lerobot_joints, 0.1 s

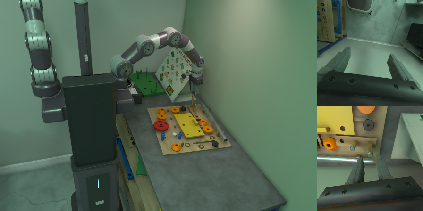R joints 81 51 16 70 -1 38 0, 140 -699 158, 1 -9 -100, 99 17 -1, 32. L joints 4 3 15 109 0 53 -4, 386 208 367, 0 0 -100, 0 100 0, 94. Torso joints 904. Base. Camera -1170 86 1082, 75 -31 -58, -33 -94 8
{"right_j1.pos": 81.0, "right_j2.pos": 51.3, "right_j3.pos": 16.0, "right_j4.pos": 69.6, "right_j5.pos": -0.5, "right_j6.pos": 37.6, "right_j7.pos": -0.3, "right_grip.pos": 34, "left_j1.pos": 3.7, "left_j2.pos": 3.1, "left_j3.pos": 14.8, "left_j4.pos": 109.4, "left_j5.pos": 0.1, "left_j6.pos": 52.8, "left_j7.pos": -3.7, "left_grip.pos": 100, "t1.pos": 904.1, "forward.pos": 0.0, "left.pos": 0.0, "turn_left.pos": 0.0}

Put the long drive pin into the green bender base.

{"right_j1.pos": 81.0, "right_j2.pos": 52.2, "right_j3.pos": 16.5, "right_j4.pos": 69.5, "right_j5.pos": -0.5, "right_j6.pos": 36.3, "right_j7.pos": -0.2, "right_grip.pos": 34, "left_j1.pos": 3.6, "left_j2.pos": 3.1, "left_j3.pos": 14.8, "left_j4.pos": 109.4, "left_j5.pos": 0.0, "left_j6.pos": 52.8, "left_j7.pos": -3.6, "left_grip.pos": 100, "t1.pos": 904.0, "forward.pos": 0.0, "left.pos": 0.0, "turn_left.pos": 0.0}
